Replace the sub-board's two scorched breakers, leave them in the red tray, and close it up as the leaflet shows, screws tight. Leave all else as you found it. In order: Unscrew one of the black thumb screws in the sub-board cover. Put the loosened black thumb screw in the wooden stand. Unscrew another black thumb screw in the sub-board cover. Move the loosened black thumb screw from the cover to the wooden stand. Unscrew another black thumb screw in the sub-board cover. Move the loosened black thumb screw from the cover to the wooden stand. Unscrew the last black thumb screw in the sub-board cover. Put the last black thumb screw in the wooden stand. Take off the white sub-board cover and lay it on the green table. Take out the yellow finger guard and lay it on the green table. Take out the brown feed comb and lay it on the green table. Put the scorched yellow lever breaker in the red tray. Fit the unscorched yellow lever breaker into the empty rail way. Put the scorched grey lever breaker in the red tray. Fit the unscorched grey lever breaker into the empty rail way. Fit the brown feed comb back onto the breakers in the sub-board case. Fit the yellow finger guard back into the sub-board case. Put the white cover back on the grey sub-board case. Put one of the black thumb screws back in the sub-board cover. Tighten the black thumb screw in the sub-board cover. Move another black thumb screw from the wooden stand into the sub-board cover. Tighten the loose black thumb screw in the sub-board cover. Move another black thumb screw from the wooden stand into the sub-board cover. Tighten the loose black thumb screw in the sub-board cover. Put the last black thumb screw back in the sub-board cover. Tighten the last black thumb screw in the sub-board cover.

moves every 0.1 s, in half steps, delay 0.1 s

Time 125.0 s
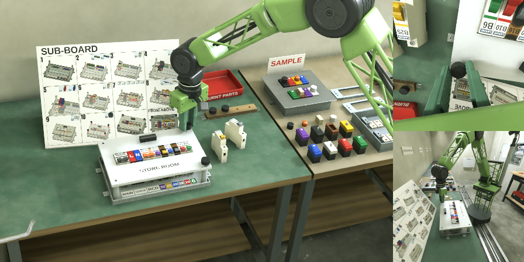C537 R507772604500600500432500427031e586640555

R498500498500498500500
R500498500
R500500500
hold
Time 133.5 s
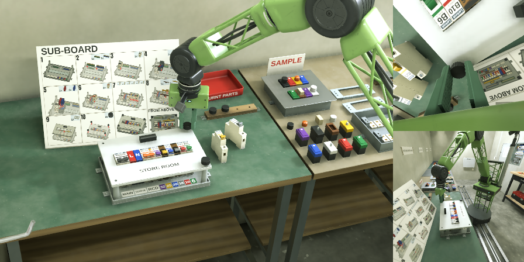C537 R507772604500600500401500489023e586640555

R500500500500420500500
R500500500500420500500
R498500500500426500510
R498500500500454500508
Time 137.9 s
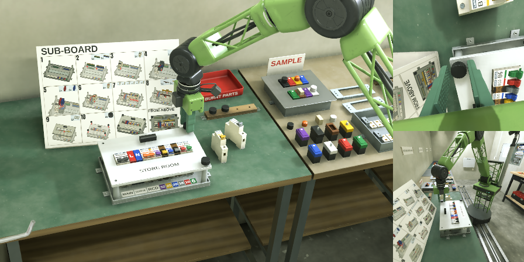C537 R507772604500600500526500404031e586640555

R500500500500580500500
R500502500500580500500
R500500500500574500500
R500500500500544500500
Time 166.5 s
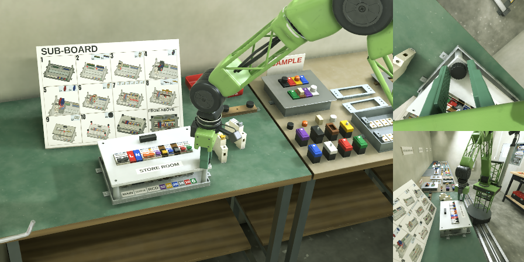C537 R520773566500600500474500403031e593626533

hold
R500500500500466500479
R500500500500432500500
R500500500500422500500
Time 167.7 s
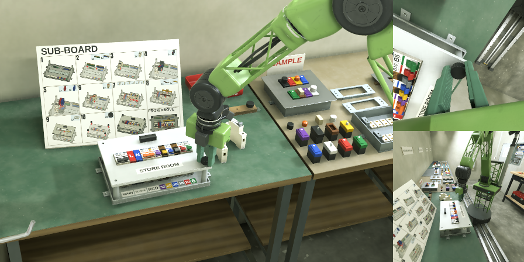C537 R520773566500600500594500465023e593626533

R500500500500420500500
R500500500500420500500
R500500500500422500500
R500500500500422500500
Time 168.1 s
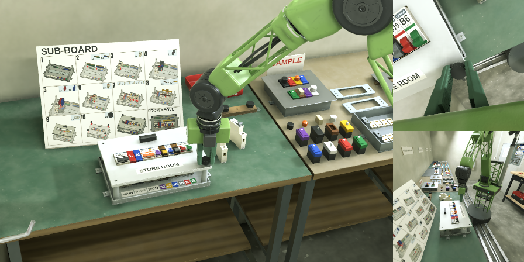C537 R520773566500600500598500518023e593626533

R500498500500420500500
R500500500500420500500
R500500500500420500500
R500500500500422500500
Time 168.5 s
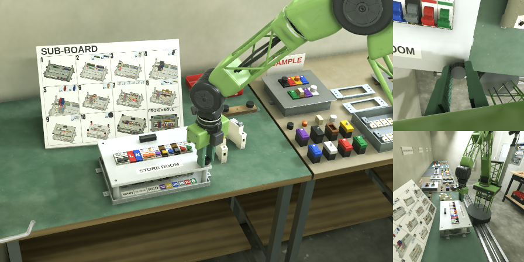C537 R520772566500600500565500576023e593626533

R500500500500422500500
R500498500500420500500
R500500500502420500500
R500500500502422500500
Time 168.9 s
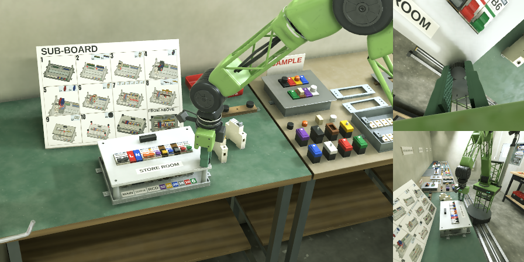C537 R520772566500600500509500600023e594626533

R500500500500422500500
R502500500500420500500
R500498500502420500500
R500500500502422500500
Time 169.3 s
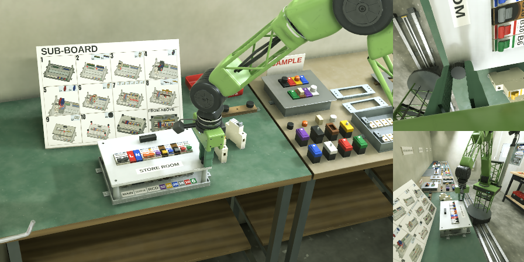C537 R520772566500600500451500587023e594626533

R500500500500422500500
R500500500500420500500
R500500500502420500500
R500498500502422500500
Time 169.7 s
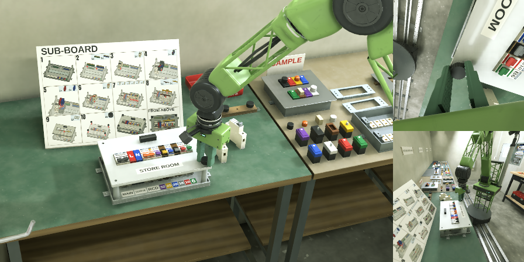C537 R520772566500600500410500543023e594626533

R500500500500422500500
R500500500500420500500
R500500500500420500500
R500500500500420500500
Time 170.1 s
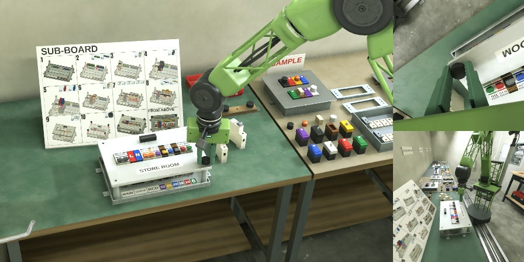C537 R520772566500600499401500484023e593626533

R500500500500422500500
R500500500500422500500
R500500500500420500500
R500500500500426500510
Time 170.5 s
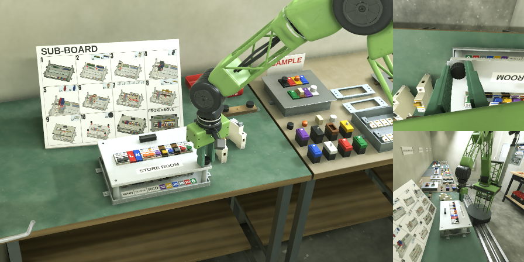C537 R520772566500600500429500430023e593626533

R500500500500456500508
R500500500500486500500
hold
R500500500500500500500
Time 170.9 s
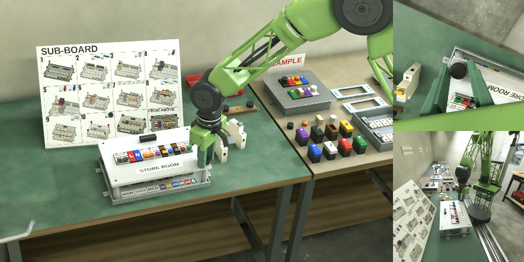C537 R520772566500600500444500417031e593626533

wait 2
R500500500500534500500
R500500500500568500500
R500500500500578500500
R500500500500578500500
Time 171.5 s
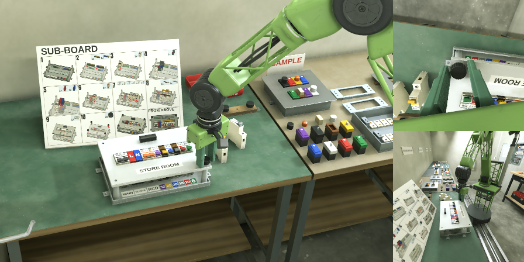C537 R520772566500600500416500446031e593626533

R500500500500580500500
R500500500500580500500
R500500500500578500500
R500500500500578500500
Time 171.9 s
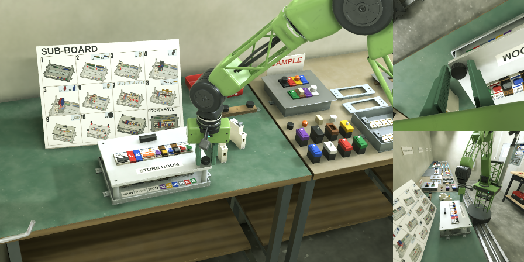C537 R520772566500600499400500497031e593626533

R500500500502578500500
R500498500502578500500
R500498500500580500500
R500500502500580500500
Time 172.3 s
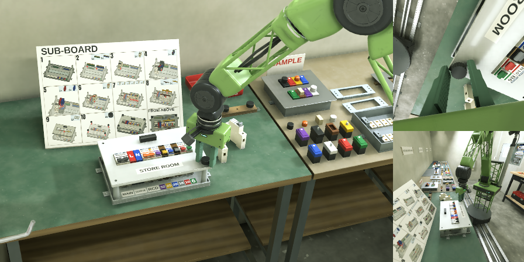C537 R520772566500600500416500554031e594626533

R500502500500578500500
R500500500500578500500
R500500500500580500500
R500500500500580502500
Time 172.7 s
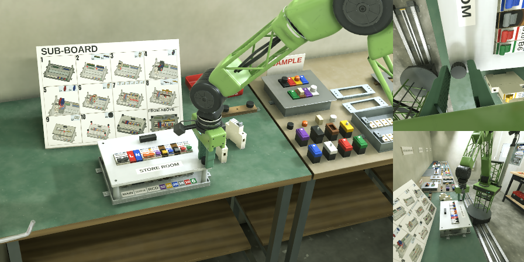C537 R520772566500600500470500595031e594626533

R500500500500578502500
R500500500500578500500
R500500500500578500500
R500500500500578500500
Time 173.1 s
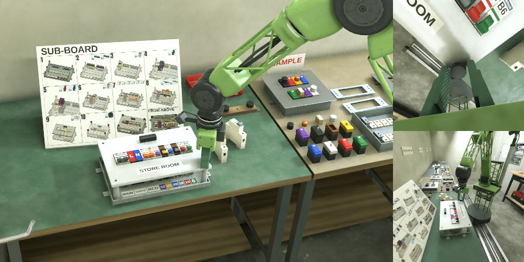C537 R520772566500600500529500596031e594626533

R500500500500580500500
R500500500500580500500
R500500500500578500500
R500500500500578500500
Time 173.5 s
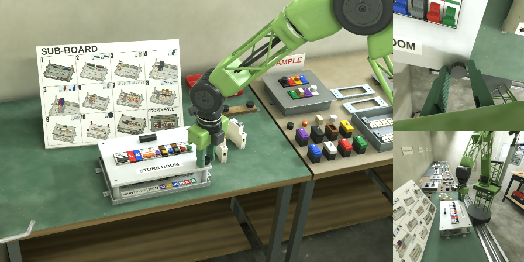C537 R520772566500600501579500562031e594626533

R500500500500578500500
R500500500500578500500
R500500500500580500500
R500500500500580500500
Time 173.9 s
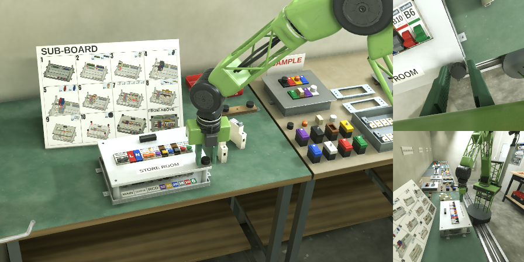C537 R520772566501600500600499505031e593626533

R500500500500578502500
R500500500500578502500
R500500500500580500500
R500500500500580500500
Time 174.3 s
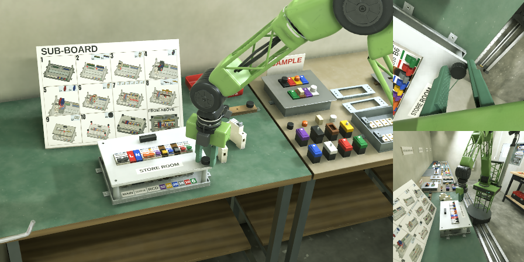C537 R520772566500600500589500454031e594626533

R500500500500578500500
R500500500500578500500
R500500500500578500500
R500500500500578500500
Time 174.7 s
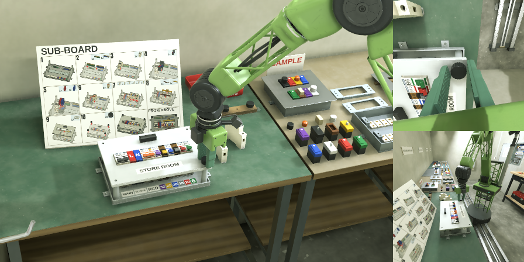C537 R520772566500600500540500408031e593626533

R500500500500580500500
R500500500500580500500
R500500500500574500500
R500500500500544500500
